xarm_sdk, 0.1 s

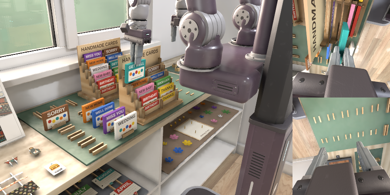R 411 -244 1021, 0 0 -100, 100 1 0, 70. L 346 161 1014, 5 5 -100, -100 -1 -5, 11. Base. Camera -298 857 1289, 59 -69 -42, -76 -65 1
right.set_servo_cartesian([411.1, -243.6, 1020.6, 179.8, -0.2, 90.3])
right.set_gripper_position(632)
left.set_servo_cartesian([345.8, 161.2, 1014.5, -177.2, 2.8, -89.5])
left.set_gripper_position(97)
base.move(0.0, 0.0, 0.0)

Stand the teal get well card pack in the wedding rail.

right.set_servo_cartesian([410.9, -243.5, 1020.7, 179.8, -0.2, 90.3])
left.set_servo_cartesian([345.8, 102.7, 1013.6, -177.3, 2.0, -89.6])
left.set_gripper_position(0)
base.move(-0.1, 0.1, 0.0)
